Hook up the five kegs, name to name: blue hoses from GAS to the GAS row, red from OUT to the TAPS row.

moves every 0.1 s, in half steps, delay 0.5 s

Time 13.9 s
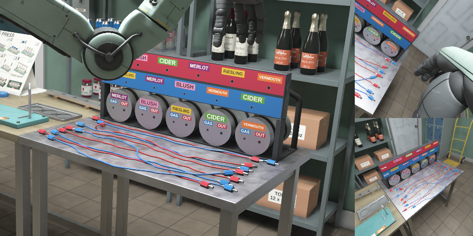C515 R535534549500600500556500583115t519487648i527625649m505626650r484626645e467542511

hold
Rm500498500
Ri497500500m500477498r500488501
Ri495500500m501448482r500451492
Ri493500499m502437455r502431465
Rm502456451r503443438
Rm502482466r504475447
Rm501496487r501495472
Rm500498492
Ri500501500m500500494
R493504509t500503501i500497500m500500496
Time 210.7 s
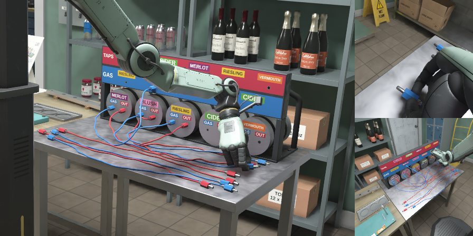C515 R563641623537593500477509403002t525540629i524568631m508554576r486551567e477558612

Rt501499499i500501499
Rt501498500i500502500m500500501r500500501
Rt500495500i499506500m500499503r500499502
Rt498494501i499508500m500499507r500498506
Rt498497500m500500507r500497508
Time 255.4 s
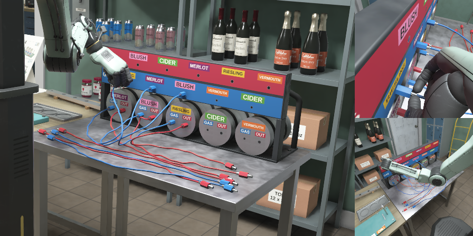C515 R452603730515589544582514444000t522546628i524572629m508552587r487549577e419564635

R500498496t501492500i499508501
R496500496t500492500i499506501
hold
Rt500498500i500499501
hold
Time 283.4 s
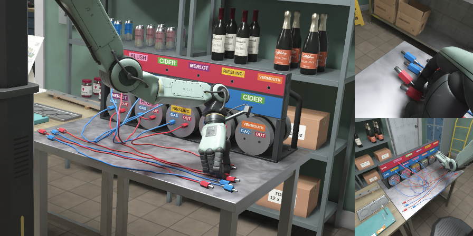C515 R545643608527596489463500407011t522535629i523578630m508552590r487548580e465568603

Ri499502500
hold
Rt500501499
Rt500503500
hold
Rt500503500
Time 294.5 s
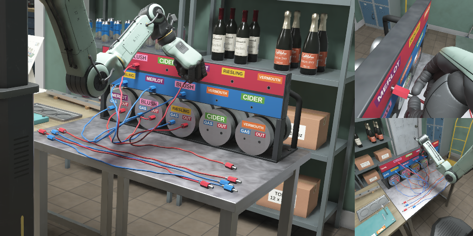C515 R518585684514588545583514446000t522544628i525567631m508552589r487548580e441575609

R523494542t501502499i500497499m500500498r500500499
R523496542t501504498i501496498m500499496r500500496
R526494548t501505498
R526494548t501505498i501494498m500500496r500500496
Rm500500497r500500497
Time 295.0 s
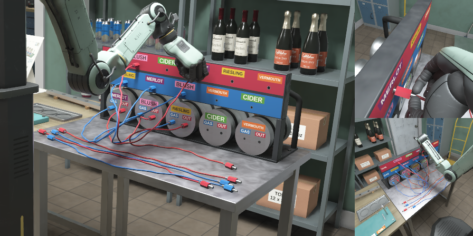C515 R519585684514589544582514445000t521545628i524570630m508553590r487548580e443574611

R523494540t501500499i500496499m500500499r500500499
R518494531t501493502i500503501m500500503r500500503
R512496521t501488501i499507501m500501504r500500506
R507496513t501488502i499508502m500500503
R504496502i499507502m500500503
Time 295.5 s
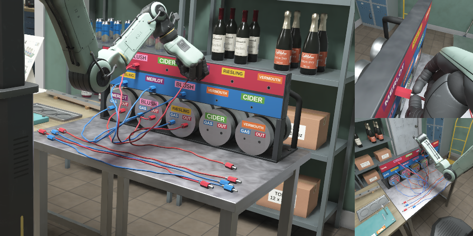C515 R519584686515589544581515444000t522547627i524570629m508552585r487548575e444573613

R499502492
R495502488i500501500
R495498492i500499500
hold
hold
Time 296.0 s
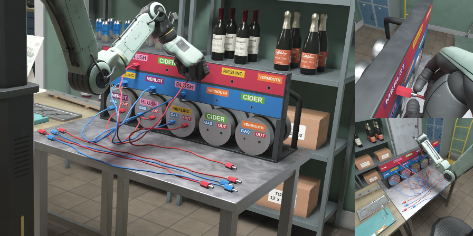C515 R519584686515588546582514445008t522537628i524576629m508552588r487548579e443574612

Rt500501500
hold
R498490494t499500500
R495478486t500499500
R490466477
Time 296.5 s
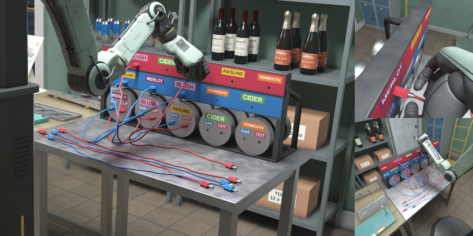C515 R518584685514588545583514446012t523534629i523579631m508552589r487548580e442574610

R483458465500502500500
R480466444498506500500
R484486424496514500500
R501516418494524498500
R522546426492530495500
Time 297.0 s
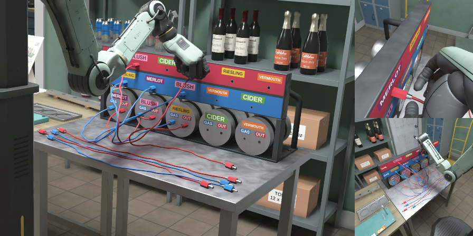C515 R518582683514588545583514446012t522534629i523578631m508552589r487548580e442574610

R537562433490534495500
R541566433490534497500
R540566431490534497500
R536564429490536497500
R534562428490536497500
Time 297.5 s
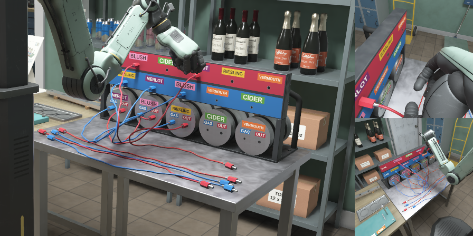C515 R515577667520589541577512437012t523534629i523578631m508552589r487548580e439577604

R534562428488536497500
R534562428488536499500
R534560428490534501500
R536558429490534501500
R538558429490536501500
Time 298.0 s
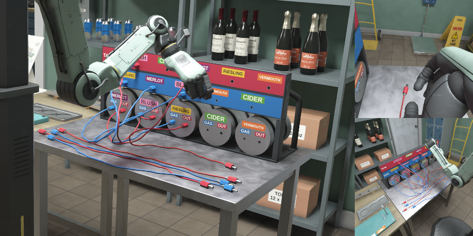C515 R526594647533591525553504415012t523534629i523578631m508552589r487548580e437579597

R540556429490536503500
R544554429490534503500
R541554437492532503500
R534558447494530504500
R525556462496526504500
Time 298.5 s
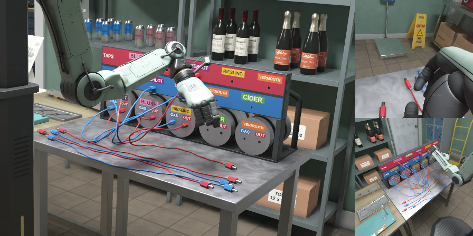C515 R536612626538592504522495403012t523534629i523578631m508552589r487548580e441578596

R511548483498518502500
R502534496500510500500
hold
R500502500
hold
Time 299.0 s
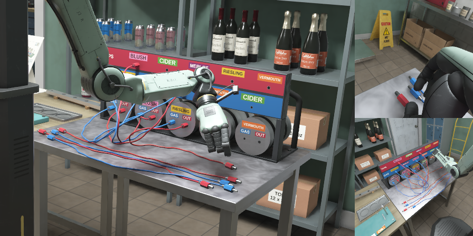C515 R547628607533593484490487401012t523534629i523578631m508552589r487548580e455574599

hold
R505508488500496500500
R508518477500492500500
R506526476500492500500
R503530484
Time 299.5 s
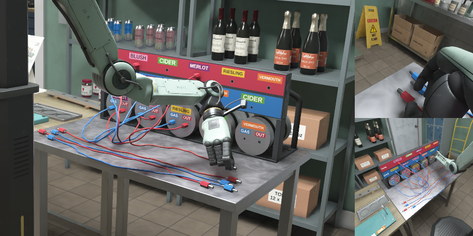C515 R548636604531593481481486403012t523534629i523578631m508552589r487548580e461571602

R504526500500498500500
R509516515
R512508523
R516502525
R518500528
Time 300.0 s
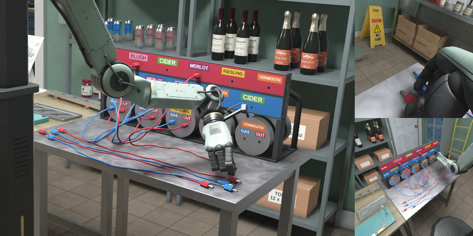C515 R550639600532593482485486402012t523534629i523578631m508552589r487548580e460572600

R518496528
R511480517
R500464504500502502500
R481464486500512504500
R466474471498522504500
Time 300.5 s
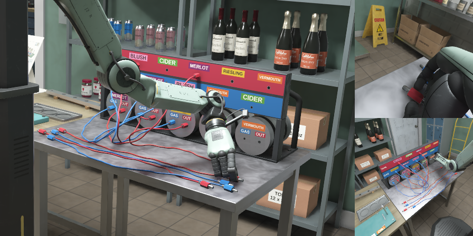C515 R552644604532593482486486402012t523534629i523578631m508552589r487548580e464568603

R461486465498528506500
R461494467497530508500
R468498473498524506500
R479498482498516504500
R489498491
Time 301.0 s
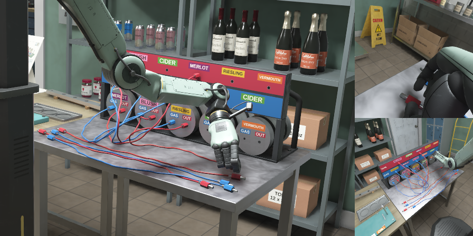C515 R553637606530593481482486403012t523534629i523578631m508552589r487548580e467567605

hold
hold
R502500500500502500500
hold
R500500500
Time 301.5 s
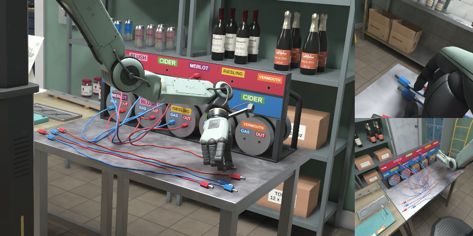C515 R544635598521594473462483409012t523534629i523578631m508552589r487548580e467567603

hold
hold
R498500500
R498500498
hold
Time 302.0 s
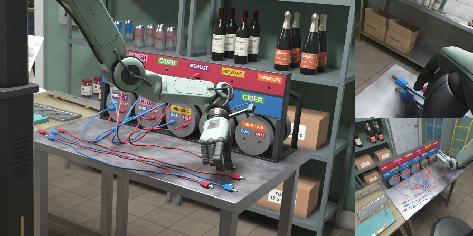C515 R543635598520594473460482410012t523534629i523578631m508552589r487548580e467567603

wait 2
R499510486
R498520474500498500500
R498526474
R499528482
R501524492502500498500
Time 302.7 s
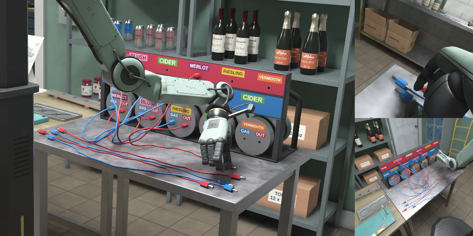C515 R543635598520594473460482410012t523534629i523578631m508552589r487548580e467567603

R502516502504500498500
R502508504506500498500
R502502504508500497500
R502500504508500497500
R504498504508500497500
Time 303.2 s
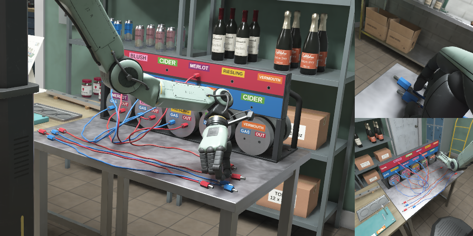C515 R543641593520594473461482410012t523534629i523578631m508552589r487548580e466568600

R506500504508500497500
R504502504506498496500
R504500504506498496500
R502500504508500497500
R502502502508500497500
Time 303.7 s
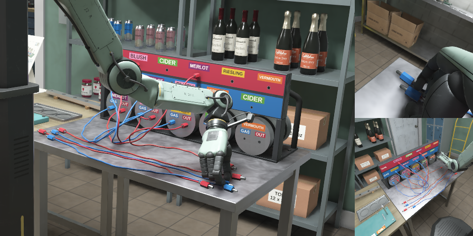C515 R543643594522595479461489409012t523534629i523578631m508552589r487548580e465569599

R500504500506500496500
hold
Ri500501500
Rt500502500i500501500
Rt500505500i500500501
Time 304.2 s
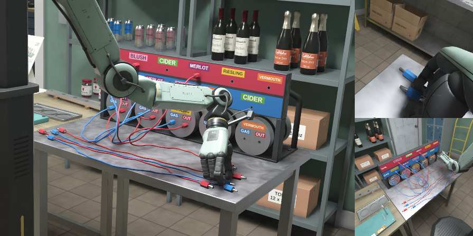C515 R545643595526596486461497408012t523534629i523578631m508552589r487548580e463571597

Ri500500501
hold
Ri500501500
Rt500501500
Rt500501500
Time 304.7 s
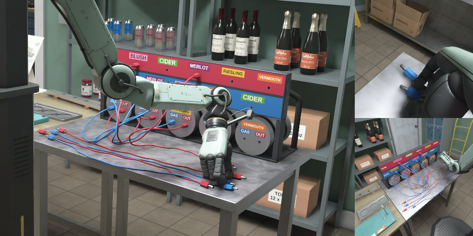C515 R545643595527596488461500408011t523535629i523578630m508552589r487548580e462571596

Rt500502500
hold
hold
Rt500502499
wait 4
Rt500501500
hold
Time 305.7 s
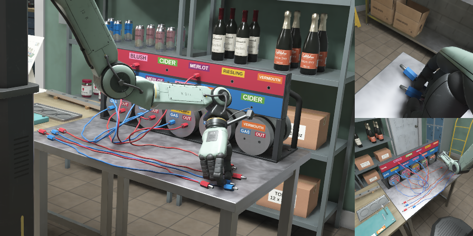C515 R545643595527596488461500408004t523542628i524578630m508552589r487548580e462571596

hold
Rt499501500
hold
Rt500502500
hold
hold
Rt500501500
Rt500501500
Rt500502500
hold
hold
Rt500502500
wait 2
Rt500498500i500498500
R502500500t500500499i500496499m500500498r500500498
R500490500m500500497r500500497
R500480500t500502499m500500497r500500497
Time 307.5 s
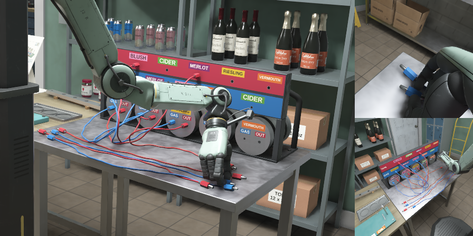C515 R545643595527596488461500408000t523547628i524578630m508552589r487548580e462571596

R500476500t500503498m500500497r500500497
R500476500t501504498i501497499m500500497r500501497
R500486500m500500497r500501497
Rt501505497i501496498m500500497
Ri501495498r500500498
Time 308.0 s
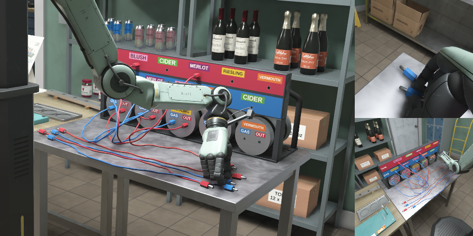C515 R545643595527596488461500408000t522546628i524577630m508552588r487549578e461572596

Rt501506497m500501498
R500496500i501494498m500501498r500501498
R502482502504500496500t501507496r500501498
R502464506511500493500i501493497m500500498
R503444516519500489500t501508496i501492497m500500498r500500498
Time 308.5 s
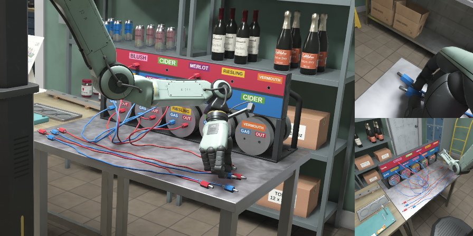C515 R545638595527596489461500408000t522547628i524576630m508552583r487550574e461572596

R502432526523496488500
R501436540523488488500t501509495i501491496m500500498r500501498
R498452554523480488500
R497468564523474492500t502510495m500501498
R497478568521472494500
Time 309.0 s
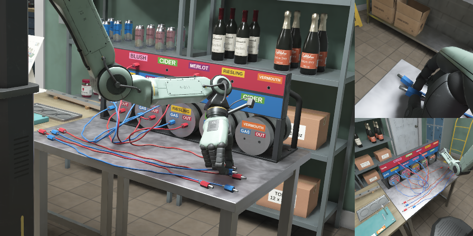C515 R545634596530595492461505408000t523547628i524576630m508553580r487550571e459573595

R496484570521470494500
R494486570522470496500
R494486572522472498500
R494488574522472498500
R494492576524470500500
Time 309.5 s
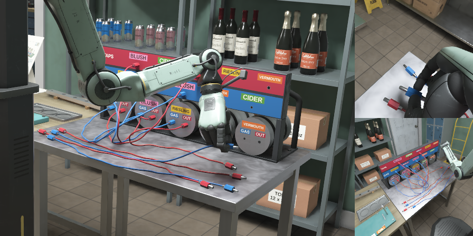C515 R545619610538591518475529407000t522547628i524576630m508554577r487551568e452576592

R494494576524470502500
R494496578524472502500
R492500578524472504500
R488502571524472506500
R485504565524472506500
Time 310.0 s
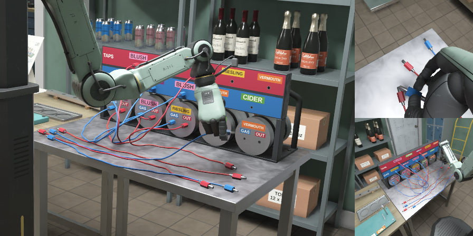C515 R544615631533583545502548412000t522547628i524576630m508554576r487551568e448577592

R482508555523472508500
R480508545523472510500
R477510536521472510500
R474512530521474512500
R472514524521474514500
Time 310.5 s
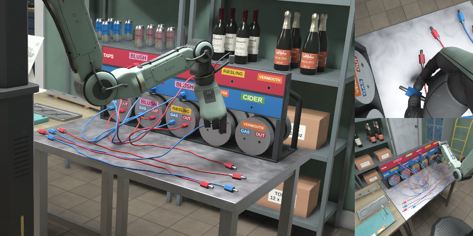C515 R541613653515571569522566428000t523547628i524576630m508554576r487551568e450577594

R471514518519472514500
R471516514517472513500
R473522514517472513500
R484538519513470513500
R496552522507472509500
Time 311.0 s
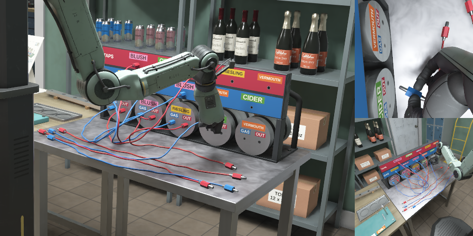C515 R533615667489555583532581451000t523547628i524576630m508554576r487551568e451576593

R504548522504478504500
R505538516502484502500
R503520508
R500506502
hold
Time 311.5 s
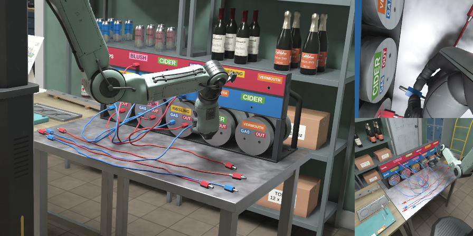C515 R525621672460538584531591474000t523547628i524576630m508554576r487551568e457574594

hold
hold
hold
hold
hold
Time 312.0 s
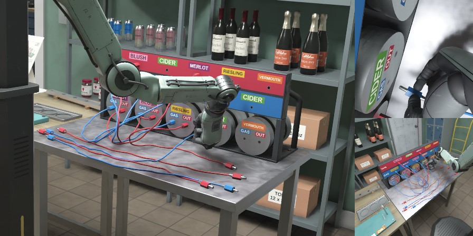C515 R525629675449534579532593480000t523547628i524576630m508554576r487551568e464570597

hold
R506502504502496500500
R511502511502492500500
R515500513502492500500
R515500513502492498500
R511500513
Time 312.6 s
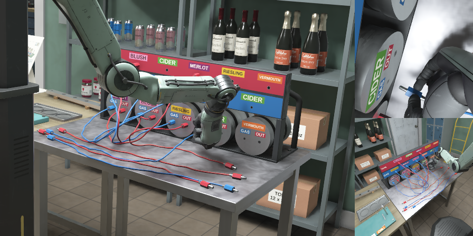C515 R525629675449535579532593480000t523547628i524576630m508554576r487551568e464570597

R507500513
R505500510
R507500509
R506498506
R504498506i502490495r500500499
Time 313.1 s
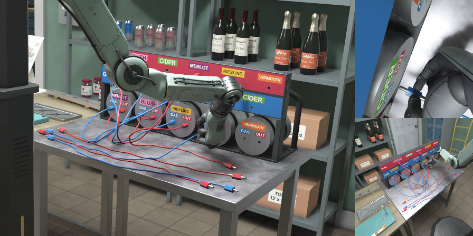C515 R528629678444533576533593484000t523547628i524576630m508554576r487551568e470566600

hold
hold
hold
hold
R498498498
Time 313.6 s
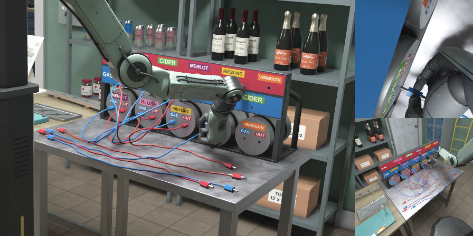C515 R529629680444534576533593483000t522548628i524576630m508554576r487551568e472564602

R493498491
R493500491
hold
hold
hold
hold
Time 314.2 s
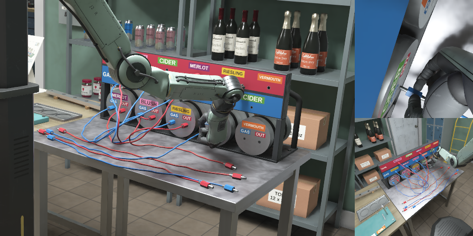C515 R529629679445534576534593483000t523547628i524576630m508554576r487551567e471565602

hold
hold
hold
R502500502500502500500
R506498506500504500500
R507498511
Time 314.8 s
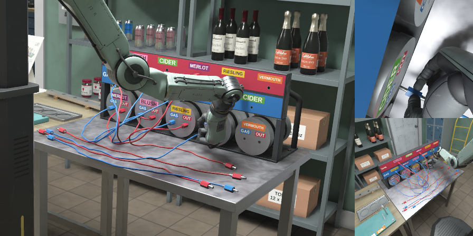C515 R528629679444534576534593484000t523547628i524576630m508554576r487551567e470566601

R505500510
R504500506
hold
hold
hold
hold
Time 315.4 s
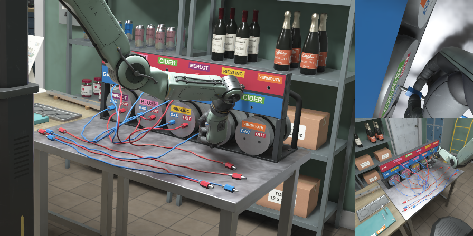C515 R529629680446534577533593483000t523547628i524576630m508554576r487551567e471565601

R502500502500504500500t502512494i502488494
R502500502500506500500t503513493i503487493
R502498502500506500500t503514493i503486493
R504498500500506500500
R506498500500508500500
R506498502500508500500
R506496502500508500500
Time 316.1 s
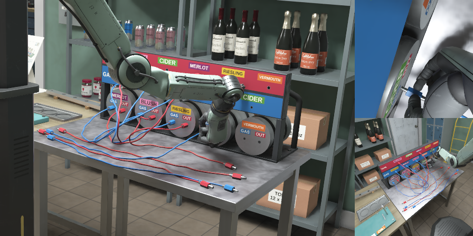C515 R530629680447534578533593483000t522547628i524576630m508554576r487551567e471565602

R508496503500506500500
R510496505
R513496507500500500500
R515496511500496500500
R513496511498496500500
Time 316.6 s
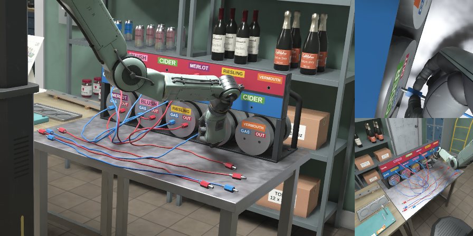C515 R530629681452534581532593480000t522548629i524576630m508554576r487551567e469567601

R511496507
hold
hold
Rt506514491i502486492
hold
